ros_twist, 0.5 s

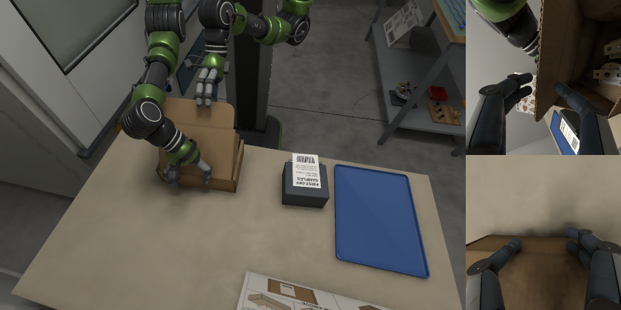R 689 -57 872, 14 2 -99, 12 -99 0, 70, tips 0 -44 145, 12 43 147, -12 43 147. L 553 -18 1043, 93 -1 -37, -37 0 -93, 34, tips 0 26 146, 12 -25 147, -12 -25 146. Base. Camera 993 152 1472, -56 -14 -82, -18 98 -4

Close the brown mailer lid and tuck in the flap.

right_twist: {linear: {x: 0.000, y: 0.000, z: 0.000}, angular: {x: 0.00, y: 0.00, z: 0.00}}
right_gripper: {position: 0.071}
right_thumb: {thumb_x: 0.000, thumb_y: 0.000, thumb_z: 0.000}
right_index: {index_x: 0.000, index_y: 0.000, index_z: 0.000}
right_middle: {middle_x: 0.000, middle_y: 0.000, middle_z: 0.000}
left_twist: {linear: {x: 0.000, y: 0.000, z: 0.000}, angular: {x: 0.00, y: 0.00, z: 0.00}}
left_gripper: {position: 0.016}
left_thumb: {thumb_x: 0.000, thumb_y: -0.018, thumb_z: 0.000}
left_index: {index_x: 0.000, index_y: 0.022, index_z: 0.000}
left_middle: {middle_x: 0.000, middle_y: 0.018, middle_z: 0.000}
cmd_vel: {linear: {x: 0.000, y: 0.000}, angular: {z: 0.000}}
